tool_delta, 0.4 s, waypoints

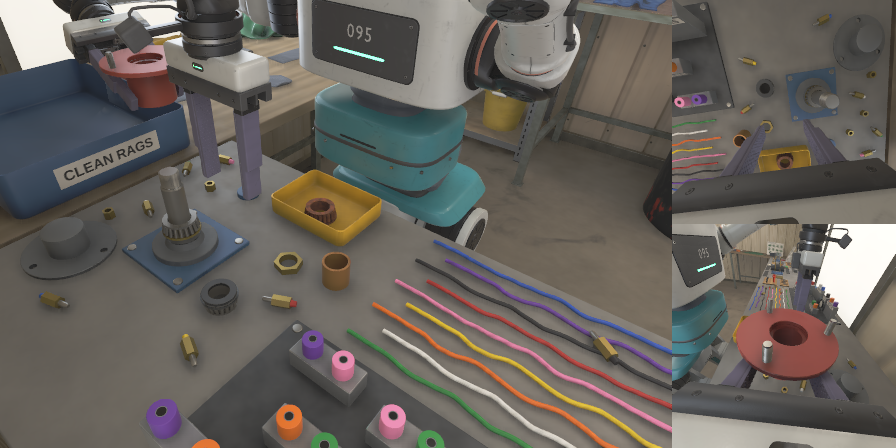R -293 294 715, 64 45 -62, -70 1 -72, 71. L -134 323 507, -1 100 -1, -78 0 63, 70. Base. Camera 1326, 1 62 79, 100 -2 0

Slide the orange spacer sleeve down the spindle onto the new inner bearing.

R503499498500501500490 L461410527501499500488 B500500500
